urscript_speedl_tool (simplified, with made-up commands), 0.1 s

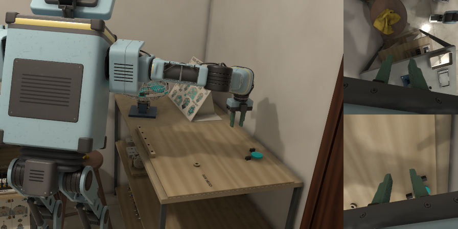R 344 635 1513, -1 100 1, 96 1 30, 36. L -568 514 1766, 0 100 0, -26 0 -97, 32. Base. Camera 754, 3 37 93, 100 -7 0

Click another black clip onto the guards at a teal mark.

right: speedl(in_tool([-0.152, 0.158, 0.090, -0.04, 0.00, -0.14]), a=5)
right: rq_move(171)
left: speedl(in_tool([0.000, 0.000, 0.000, 0.00, 0.00, 0.00]), a=5)
left: rq_move(180)
set_base([0.000, 0.000, 0.00])
